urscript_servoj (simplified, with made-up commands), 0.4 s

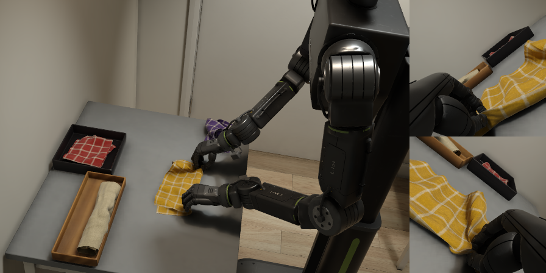R joints 0 27 -57 90 -30 -48 85, 354 -102 11, 9 9 -99, 99 -6 9, 0, tips 14 36 103, 18 47 105, 4 49 104, -11 44 102, -23 46 92. L joints -13 15 -43 82 -80 -35 106, 363 70 25, 43 -10 -90, -90 -1 -44, 0, tips 14 -40 102, 17 -50 105, 4 -47 104, -10 -43 102, -23 -45 92. Torso joints 918. Base. Camera 286 1093 1111, 5 -78 -63, -98 -15 11
right: servoj([-0.0071, 0.4772, -1.0004, 1.5794, -0.5283, -0.8362, 1.4826])
right: rq_move(255)
right: set_thumb([0.014, 0.036, 0.103])
right: set_index([0.018, 0.047, 0.105])
right: set_middle([0.004, 0.049, 0.104])
right: set_ring([-0.011, 0.044, 0.102])
right: set_little([-0.023, 0.046, 0.092])
left: servoj([-0.2287, 0.2578, -0.7484, 1.4370, -1.3884, -0.6057, 1.8444])
left: rq_move(255)
left: set_thumb([0.014, -0.040, 0.102])
left: set_index([0.017, -0.050, 0.105])
left: set_middle([0.004, -0.047, 0.104])
left: set_ring([-0.010, -0.043, 0.102])
left: set_little([-0.023, -0.045, 0.092])
set_torso([0.918])
set_base([0.000, 0.000, 0.0000])

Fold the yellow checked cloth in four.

right: servoj([-0.0091, 0.4880, -0.9993, 1.6097, -0.5100, -0.8537, 1.4674])
right: set_thumb([0.015, 0.050, 0.096])
right: set_index([0.017, 0.037, 0.101])
right: set_middle([0.004, 0.045, 0.103])
right: set_little([-0.023, 0.045, 0.092])
left: servoj([-0.2371, 0.2594, -0.7311, 1.4788, -1.2906, -0.5962, 1.7377])
left: set_thumb([0.015, -0.051, 0.096])
left: set_index([0.017, -0.039, 0.101])
left: set_middle([0.004, -0.043, 0.102])
set_base([0.000, 0.000, 0.0001])
